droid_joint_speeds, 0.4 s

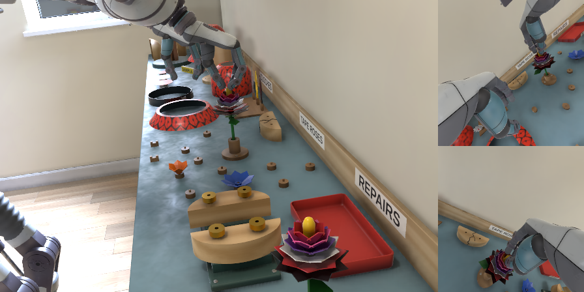R joints 110 26 -105 108 -134 79 -81, 717 30 210, 6 -1 -100, 99 -14 7, 5, tips 21 46 153, 33 72 154, 9 71 154. L joints 88 68 -83 129 45 -66 61, 599 238 195, 0 0 -100, -99 14 0, 47, tips 21 -24 153, 34 -92 155, 9 -92 155. Torso joints 516. Base. Camera 692 -1054 503, -1 92 -40, 99 -3 -10

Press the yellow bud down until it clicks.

[0.07, 0.24, 0.00, 0.16, 0.03, -0.15, -0.23, 0.81, 0.000, -0.027, 0.000, 0.000, 0.022, 0.000, 0.000, 0.024, 0.000, 0.00, -0.01, 0.00, 0.00, 0.00, -0.01, 0.00, 0.60, 0.000, 0.000, 0.000, 0.000, 0.000, 0.000, 0.000, 0.000, 0.000, 0.000, 0.000, 0.000, 0.000]
